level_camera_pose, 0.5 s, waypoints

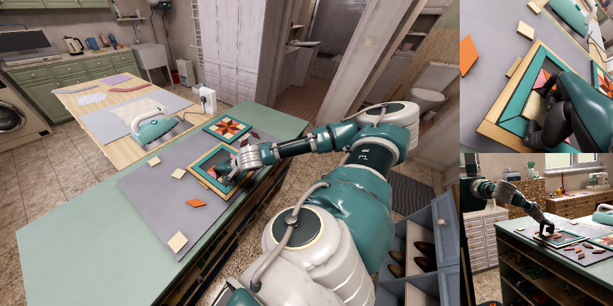R -21 545 390, 1 100 0, -76 1 64, 27, tips 17 18 107, 16 76 107, 6 45 63, -10 43 56, -22 42 51. Base. Head -48 44. Camera 574, 0 70 72, 100 0 0
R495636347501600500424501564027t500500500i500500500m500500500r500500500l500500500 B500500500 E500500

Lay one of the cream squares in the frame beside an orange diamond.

R492634348501600500423501564033t499496502i499504502
